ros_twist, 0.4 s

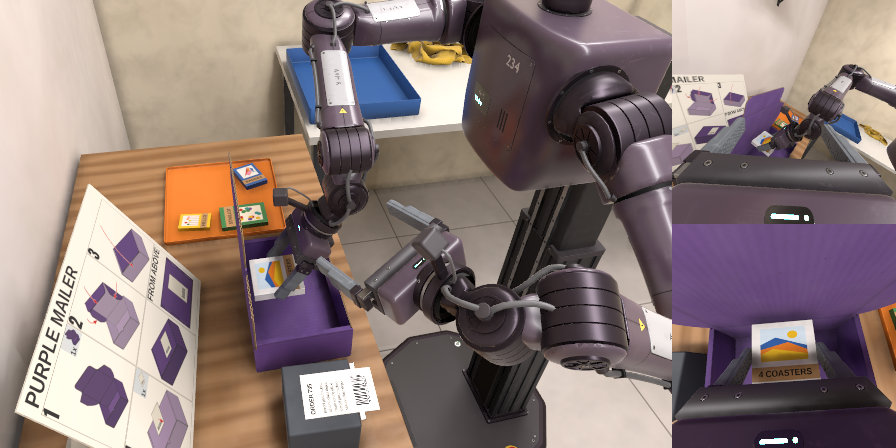R 522 55 110, 56 0 -83, -1 -100 0, 89. L 440 262 366, 40 -90 -17, -86 -43 27, 110. Base. Camera 606 730 816, -20 -73 -65, -97 24 3

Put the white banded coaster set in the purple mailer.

right_twist: {linear: {x: 0.003, y: -0.001, z: -0.133}, angular: {x: 0.00, y: 0.00, z: 0.00}}
right_gripper: {position: 0.082}
left_twist: {linear: {x: 0.000, y: 0.000, z: 0.000}, angular: {x: 0.00, y: 0.00, z: 0.00}}
left_gripper: {position: 0.110}
cmd_vel: {linear: {x: 0.000, y: 0.000}, angular: {z: 0.000}}
